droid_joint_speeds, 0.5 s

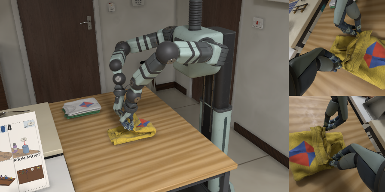R joints 75 29 90 97 64 13 -54, 433 -49 83, -43 0 -90, 78 50 -37, 0, tips 14 30 105, 18 43 106, 7 42 105, -11 39 102. L joints 107 18 38 101 24 -3 -34, 445 74 84, -43 0 -90, -79 48 38, 0, tips 12 -39 104, 19 -45 106, 4 -38 103, -11 -38 102. Torso joints 791. Base. Camera 877 1316 832, -34 -85 -41, -92 39 -3

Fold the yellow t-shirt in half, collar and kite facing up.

[0.05, -0.23, -0.06, -0.63, 0.07, -0.44, -0.25, 1.00, 0.000, 0.000, 0.000, 0.000, 0.000, 0.000, 0.000, 0.000, 0.000, 0.000, 0.000, 0.000, -0.15, -0.12, 0.00, -0.51, 0.02, -0.54, -0.03, 1.00, 0.000, 0.000, 0.000, 0.000, 0.000, 0.000, 0.000, 0.000, 0.000, 0.000, 0.000, 0.000, 0.000, 0.001, 0.000, 0.000]
